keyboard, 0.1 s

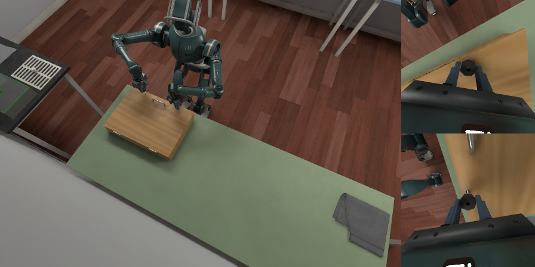R -445 1282 931, 0 100 -1, -44 0 -90, 34. L -194 1317 804, 0 100 1, 41 1 -91, 34. Base. Camera 2235, -1 91 40, 100 1 0

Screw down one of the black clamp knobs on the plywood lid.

R> x6 L> e3 x3
